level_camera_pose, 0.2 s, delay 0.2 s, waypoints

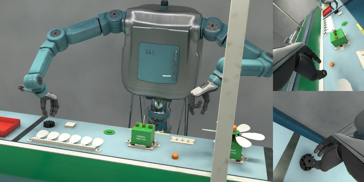R -392 750 1873, 1 100 0, 57 0 82, 22, tips 14 28 124, 24 65 125, 6 65 125. L 285 607 1617, 0 100 -1, 97 0 25, 16, tips 15 -25 124, 16 -68 125, 7 -44 74. Base. Camera 810, 1 31 95, 100 -5 0
R402688718501600500557500582022t500500500i500500500m500500500 L571652654500600499597500525016t500500500i500500500m500500500 B500500500

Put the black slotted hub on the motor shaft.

R402688718500600500556500583038t501490500i500510500m500510500 Lm500500499 B499500500
